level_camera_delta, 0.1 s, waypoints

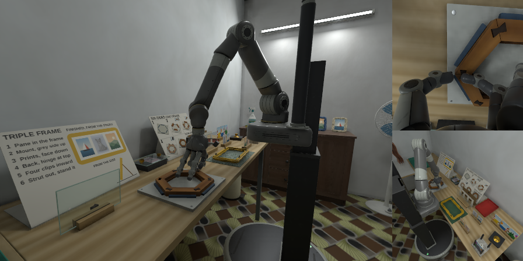R 11 325 842, 0 100 1, -50 1 -86, 14, tips 0 -20 158, 30 125 157, 0 17 158, -30 125 157. Base. Camera 361, 0 16 99, 100 0 0

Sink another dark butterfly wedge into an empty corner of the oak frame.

R501502501500500500503t500500500i500500500m500503503r500501500 B500500500
